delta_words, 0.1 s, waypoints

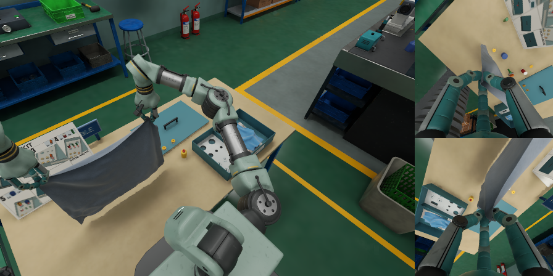R -201 645 635, 0 100 1, -75 -1 66, 0, tips 0 -4 148, 9 5 149, -5 5 149. L -514 645 334, -1 100 1, -64 -1 77, 1, tips 0 4 148, 8 -7 147, -8 -7 148. Base. Camera 1062, 4 77 64, 100 -5 0

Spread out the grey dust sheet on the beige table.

R right 2 down 11 tipaway 0 open 8t500515492i481489487m518488487 L right 1 down 11 near 1 tipaway 0 open 1t500486492i485511490m515511490 B500500501
